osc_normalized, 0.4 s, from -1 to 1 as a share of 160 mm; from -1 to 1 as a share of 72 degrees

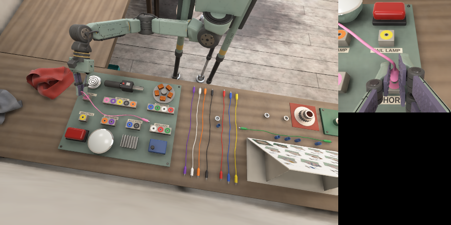R 582 -559 76, 78 -3 -63, -3 -100 0, 11. Base. Camera 893 -151 772, -35 -1 -94, -12 99 4

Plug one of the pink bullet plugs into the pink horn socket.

[0.002, 0.000, -0.050, 0.000, 0.000, 0.000, 0.91, 0.000, 0.000, 0.000]
